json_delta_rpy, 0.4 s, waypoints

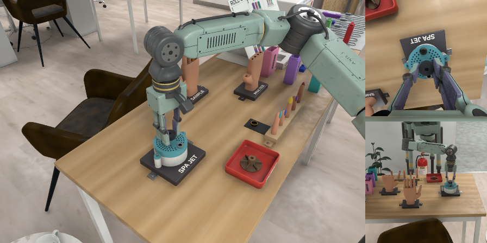R 737 55 103, 1 0 -100, 41 91 0, 31. Base. Camera 462 513 579, 35 -69 -64, -90 -44 -3

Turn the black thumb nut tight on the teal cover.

{"arm": {"position": {"x": -0.5, "y": 0.4, "z": 0.5}, "rotation": {"roll": 0.1, "pitch": -0.1, "yaw": 1.0}, "grip": 0.38}, "base": {"forward": -0.6, "left": -0.2, "turn_left": 0.0}}
